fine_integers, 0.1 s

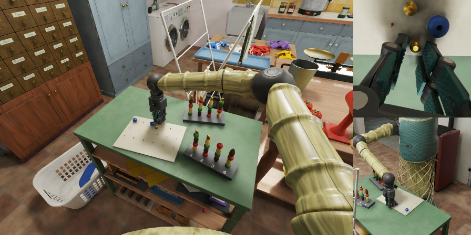R 830 97 31, 0 0 -100, 54 84 0, 23. Base. Head 0 43. Camera 133 0 680, 74 0 -68, 0 -100 0
82999,9652,3061,8905,30119,-70,2309,0,0,0,12,7433

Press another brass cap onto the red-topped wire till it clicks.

82937,9636,3036,8905,30117,-63,2312,-21,0,-2,19,7433
